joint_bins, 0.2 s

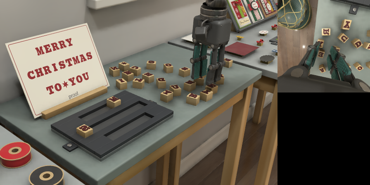R joints 138 18 42 120 -54 -49 140, 597 -22 825, -1 0 -100, 95 30 -1, 34. Torso joints 454. Camera -105 499 1195, 81 -38 -45, -41 -91 2

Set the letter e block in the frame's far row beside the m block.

129 138 122 130 124 127 122 77 129
